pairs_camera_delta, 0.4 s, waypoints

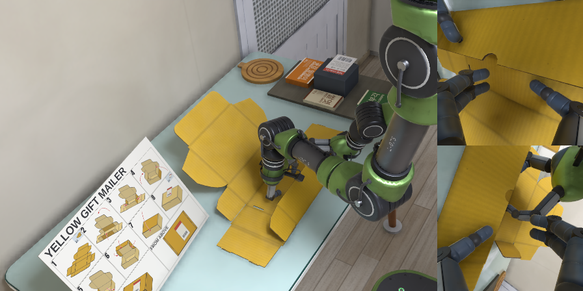R 258 45 1491, -80 36 49, -61 -45 -66, 53, tips 0 -34 134, 12 36 136, -12 36 136. L 192 105 1508, 34 34 88, -46 87 -16, 59, tips 0 38 137, 12 -38 138, -12 -38 138. Base. Camera 1114, -14 -75 -65

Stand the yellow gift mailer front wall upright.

R: position x=+37 y=+3 z=-38 rotation rx=-0.2 ry=-0.1 rz=-0.2 grip=+14 thumb thumb_x=+0 thumb_y=-13 thumb_z=+2 index index_x=+0 index_y=+0 index_z=+0 middle middle_x=+0 middle_y=+0 middle_z=+0 | L: position x=+5 y=+13 z=+5 rotation rx=+0.3 ry=+0.5 rz=-1.1 grip=+24 thumb thumb_x=+0 thumb_y=+24 thumb_z=+2 index index_x=+0 index_y=+0 index_z=+0 middle middle_x=+0 middle_y=+0 middle_z=+0 | base forward=+0 left=+0 turn_left=+0.0
